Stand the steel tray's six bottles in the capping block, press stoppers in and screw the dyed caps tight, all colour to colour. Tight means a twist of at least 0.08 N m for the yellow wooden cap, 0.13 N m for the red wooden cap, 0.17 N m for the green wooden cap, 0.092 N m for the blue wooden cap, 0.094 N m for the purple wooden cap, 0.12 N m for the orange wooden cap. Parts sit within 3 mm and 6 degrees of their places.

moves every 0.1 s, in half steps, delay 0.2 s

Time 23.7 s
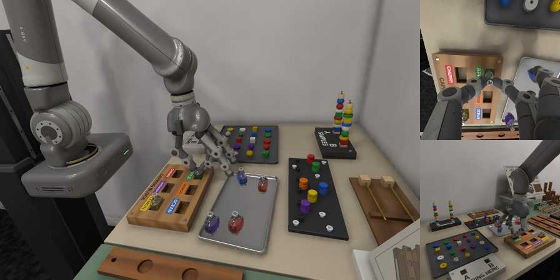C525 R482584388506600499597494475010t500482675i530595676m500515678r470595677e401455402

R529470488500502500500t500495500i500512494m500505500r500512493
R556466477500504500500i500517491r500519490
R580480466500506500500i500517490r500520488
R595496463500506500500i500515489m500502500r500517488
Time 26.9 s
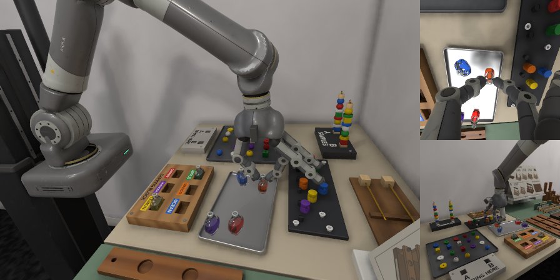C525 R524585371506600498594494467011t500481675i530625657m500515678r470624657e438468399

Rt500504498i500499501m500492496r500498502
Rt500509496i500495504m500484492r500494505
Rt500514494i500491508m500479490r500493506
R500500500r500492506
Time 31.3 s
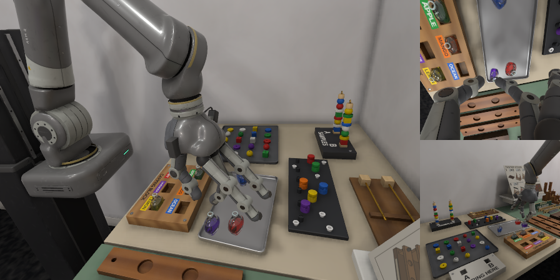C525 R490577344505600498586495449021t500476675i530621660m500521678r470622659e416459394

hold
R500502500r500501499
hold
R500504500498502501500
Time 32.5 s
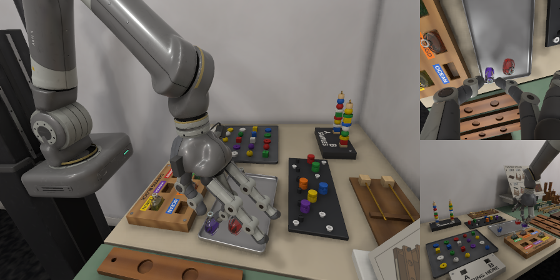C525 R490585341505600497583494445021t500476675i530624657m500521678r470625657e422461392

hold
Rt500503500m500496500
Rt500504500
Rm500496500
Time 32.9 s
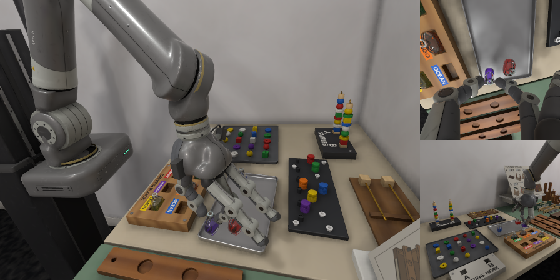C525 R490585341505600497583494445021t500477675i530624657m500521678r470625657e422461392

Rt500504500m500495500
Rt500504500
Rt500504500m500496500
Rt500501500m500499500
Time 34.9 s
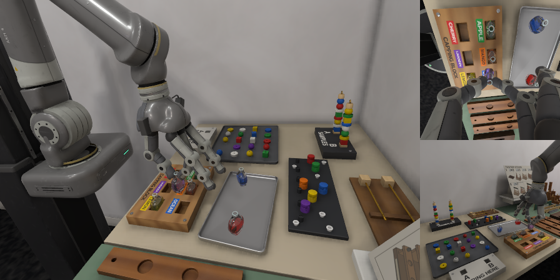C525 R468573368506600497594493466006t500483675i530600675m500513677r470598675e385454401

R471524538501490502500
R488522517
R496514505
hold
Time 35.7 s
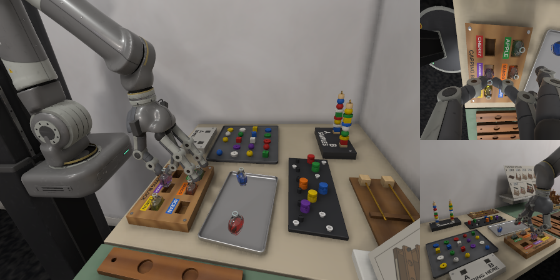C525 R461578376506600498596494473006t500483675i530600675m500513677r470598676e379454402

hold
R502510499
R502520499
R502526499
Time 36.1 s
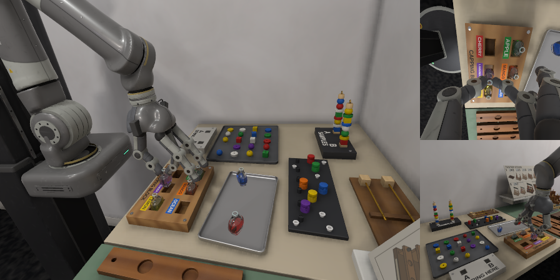C525 R461578376506600498596494473006t500483675i530600675m500513677r470598676e379454402

R499526498
R497522500502500499500
R500518500
R500512500
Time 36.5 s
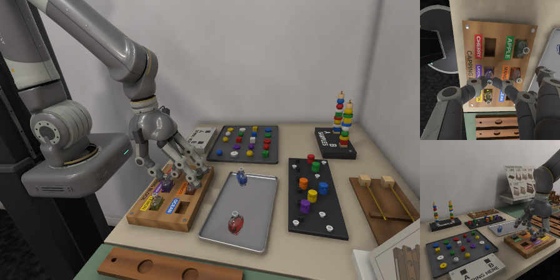C525 R461583376506600498596494473006t500483675i530600675m500513677r470598676e383454402

hold
hold
hold
Rt500510496m500485493
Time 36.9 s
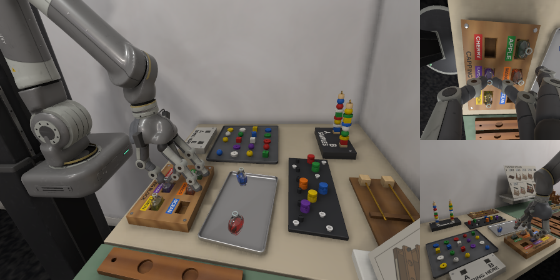C525 R461585376506600499596494473006t500483675i530600675m500513677r470598676e384454401

R500500500t500503499m500495498
Rt500499500m500501500
R502498499t500498500m500502500
R502490499t500497500m500503500
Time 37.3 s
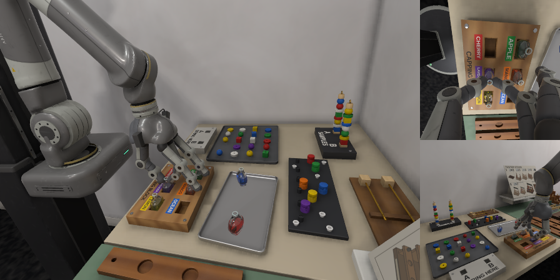C525 R461584376506600499596494473009t500482675i530600675m500514678r470598676e384454401

R506482495t500496500m500503500
R523472480500504500500t500496500m500503500
R542466466501510502500i500511493m500504500r500512493
R561478448501516502500i500514491r500516490
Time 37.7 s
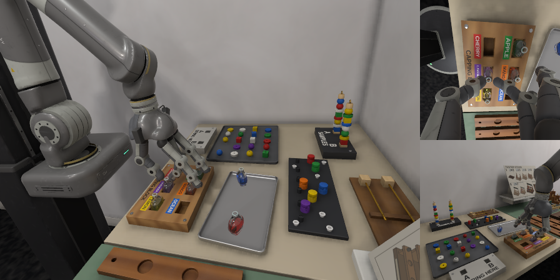C525 R463580374506600498596493472016t500479675i530600675m500518678r470598676e383454401

R577492436500518500500i500515490m500503500r500516490
R584502428498520501500i500514490r500516489
R584506428499520498500t500499500i500512491r500513490
R582506430499520498500
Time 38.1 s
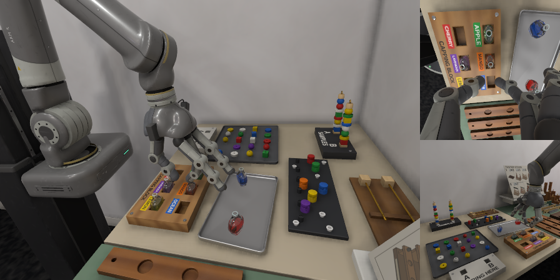C525 R479576361505600498591495460020t500477675i530616665m500521678r470615665e401455399

R581504431499520498500i500504496
R575506437499518498500r500504496
R564506449499514498500i500503497
R542504463499510498500i500505496
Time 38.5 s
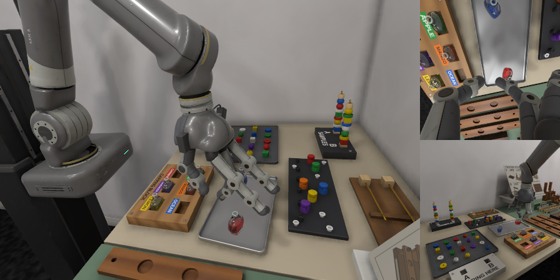C525 R496577346504600498584495447022t500476675i530621660m500521678r470621660e421460394

R524502479499506498500r500505496
R511502491
R503502498499502498500i500501499
R500502500r500501499
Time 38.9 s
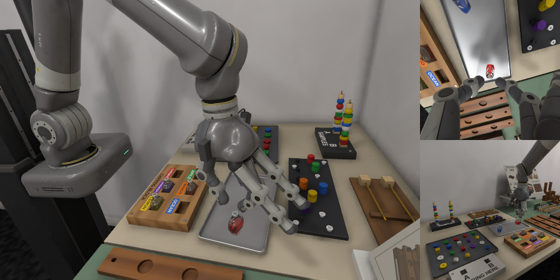C525 R503578340504600497582495442022t500476675i530625657m500521678r470624658e428464392

hold
hold
R498510501499502498500
R498518501499504498500
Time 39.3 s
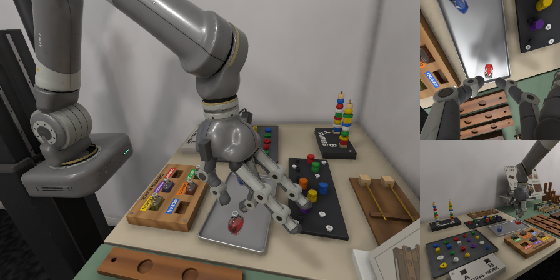C525 R503578340504600497581494442022t500476675i530625656m500521678r470625656e428463392

R500526500500506500500
R500532500e515508503
R499530498
R500522500
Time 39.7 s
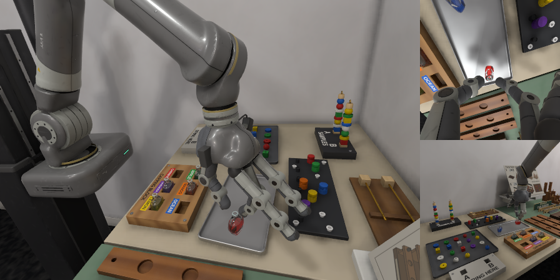C525 R503583340505600496579494439022t500476675i530625657m500521678r470625656e430465392

R499514498
hold
hold
hold
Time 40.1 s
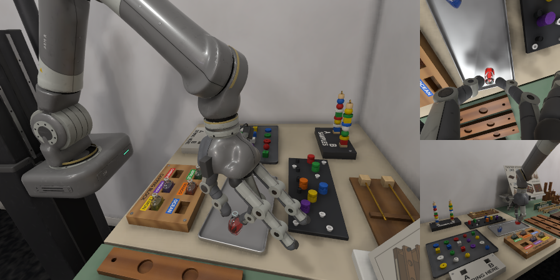C525 R503586340505600496579494439022t500476675i530625657m500521678r470625656e431465392

Rt500504500m500496500
hold
Rm500496500
Rt500504500m500496500
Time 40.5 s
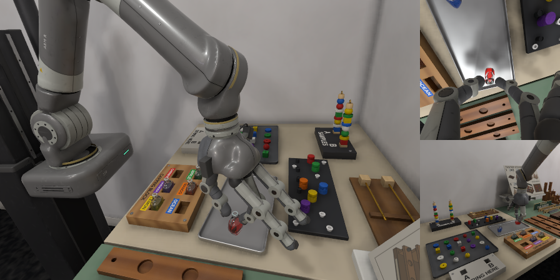C525 R503585340505600496579494439017t500479675i530625657m500519678r470625656e431465392

Rm500496500
Rt500504500m500496500
Rm500495500
Rt500502499i500499501m500496498r500499501
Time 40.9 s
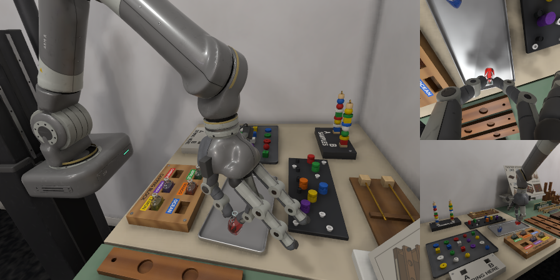C525 R503585340505600496579494439010t500482675i530625657m500515678r470625656e431465392

Rt500506497i500495504m500488494r500495504
Rt500512495i500493506m500481491r500493506
R500494500t500513495i500493506m500480491r500493506
R501482502t500513495i500492506r500492506
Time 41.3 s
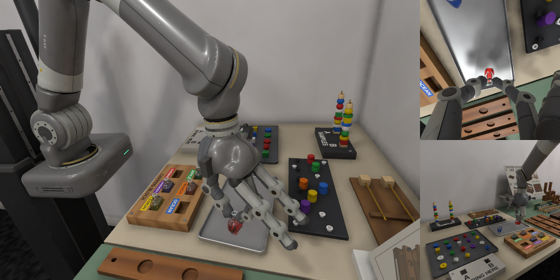C525 R503585340505600496579494439007t500483675i530621660m500513677r470621660e431465392

R496462505i500492506r500492506
R491440512500498500500i500492506r500492506
R478432527500494500500i500492505r500492505
R464440548500490500500i500492505r500492505
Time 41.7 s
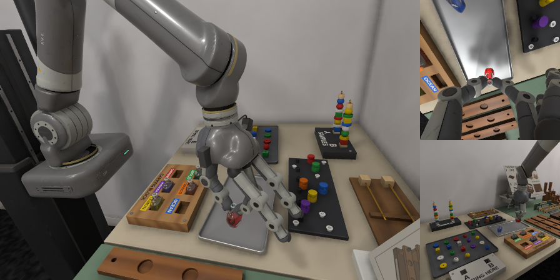C525 R502577342505600496579494439007t500483675i530612667m500513677r470612667e426463393

R451460565500486500500i500492505r500492505
R444482578500482500500i500492504r500492505
R439498582501482502500
R439502585501482502500
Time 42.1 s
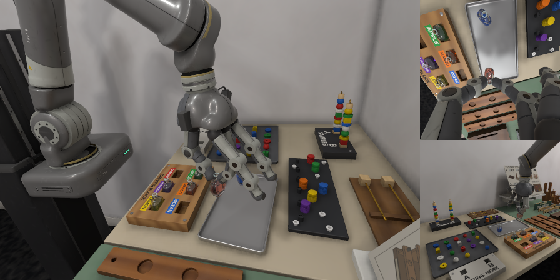C525 R492567355506600496585493448007t500483675i530603673m500513677r470603673e409456398

R439502585501482502500i500495502r500499500
R437504586501482502500
R438506583501480502500
R438508583501480502500i500498501r500497501
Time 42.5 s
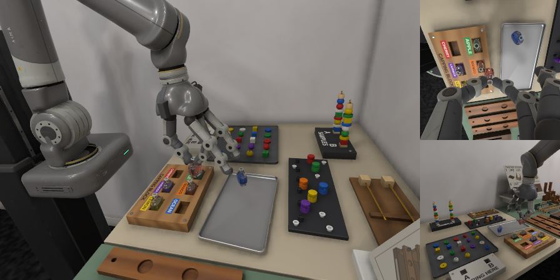C525 R479567374507600497592493460007t500483675i530597675m500513677r470599675e390454401

R446522574501484502500
R458542560501488502500
R472550539501492502500r500497501
R486540518501496502500
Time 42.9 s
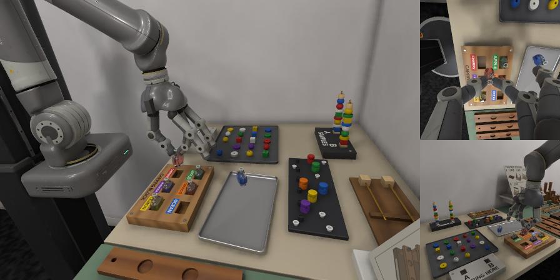C525 R467572390507600498596493472007t500483675i530595676m500513677r470597675e377455401

R496526505
hold
R500504500
hold
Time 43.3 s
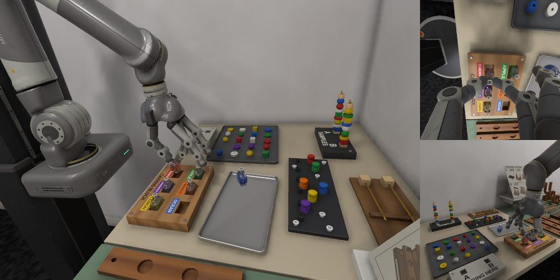C525 R465578392506600498596493474007t500483675i530595676m500513677r470594676e379454401

hold
hold
hold
R502510499
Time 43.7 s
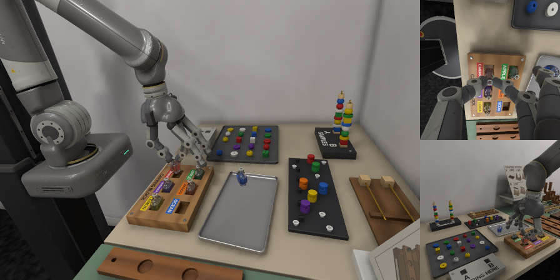C525 R465578392506600498596493474007t500483675i530595676m500513677r470594676e379454401

R502518499
R502522499
R500524500
R500522500
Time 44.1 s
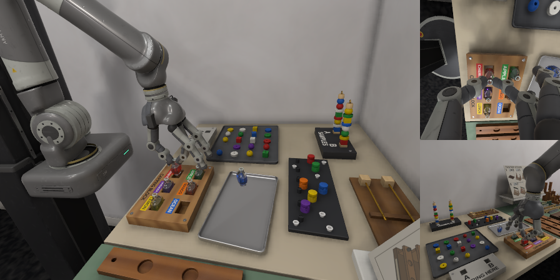C525 R465581392506600498596494474007t500483675i530595676m500513677r470594676e382454402

R500518500500500500500
R500512500
hold
hold
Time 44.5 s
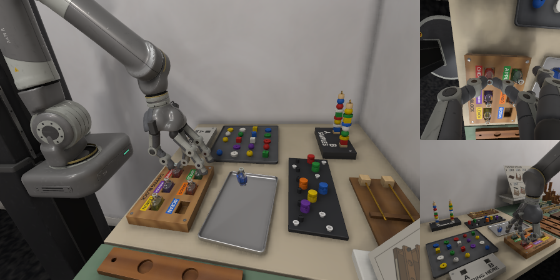C525 R465585392506600498596494474007t500483675i530595676m500513677r470594676e385454402

hold
Rt500506497m500490496
R500500500t500501500m500499500
Rt500498500m500501500
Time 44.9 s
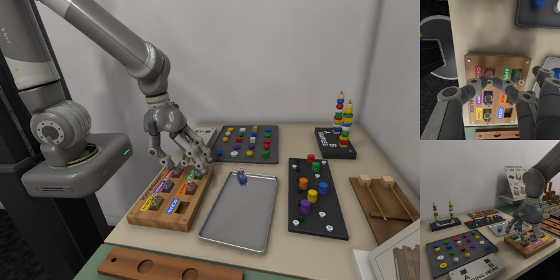C525 R465584392506600498596494474007t500483675i530595676m500513677r470594676e385454402

R500498500t500497500m500503500
R502490499t500496500m500503500
R509478498500498500500t500496500m500503500
R534470492500490500500t500498500i500505497m500503500r500506497
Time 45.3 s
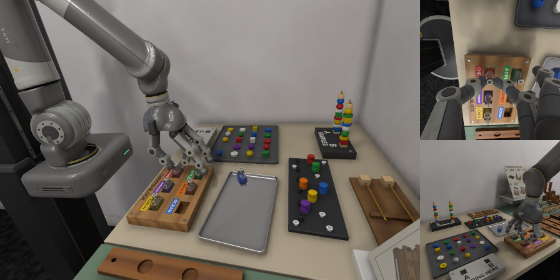C525 R465583392506600498596494474013t500480675i530595676m500516678r470594676e384454402

R562468485500482500500t500498500i500516491m500503500r500518491
R587480479501476502500i500517491m500503500r500520489
R605496475501472502500t500498500i500521487r500519488
R613506474500468500500i500516489r500512491
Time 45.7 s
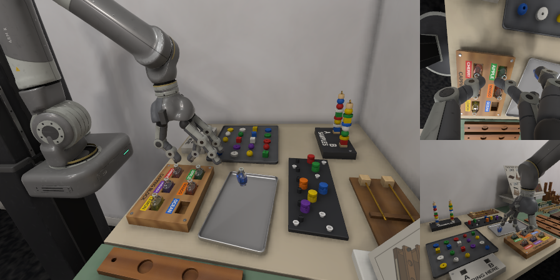C525 R477576389506600500599494486019t500478675i530607670m500520678r470609669e392454402

R612506472499468498500i500512491r500510492
R601504473499472498500m500501500r500506494
R587506479499476498500r500504496
R562504485500482497500i500501499
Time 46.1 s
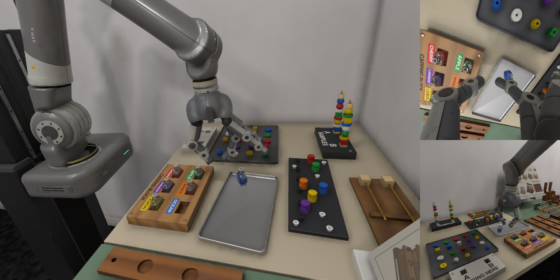C525 R502577383505600501599495509021t500476675i530623658m500521678r470622659e416458402

R536502490500490497500
R515502496500496497500i500501499
R504502499
Ri500502498
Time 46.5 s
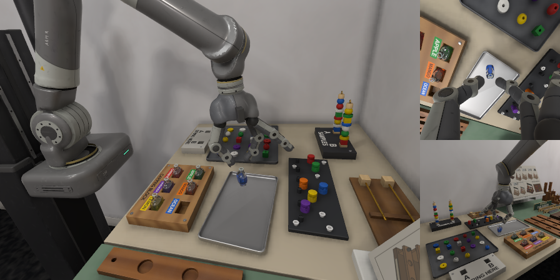C525 R511578381505600501598495519022t500476675i530623659m500522678r470624657e424461401

hold
R500504500
R500510500i500503497
R500518500
